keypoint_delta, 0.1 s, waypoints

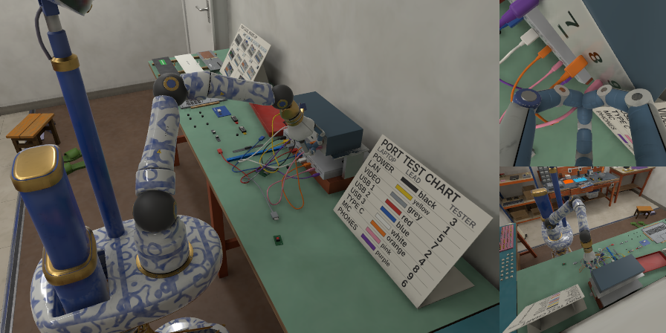R 195 746 1164, 46 87 19, 65 -19 -73, 0, tips 0 -7 134, 6 4 132, -7 7 135. Base. Camera 1722, -2 57 82, 100 3 0

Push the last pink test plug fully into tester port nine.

R497501500489502515514494486t500520482i478487476m525483470 B500500500
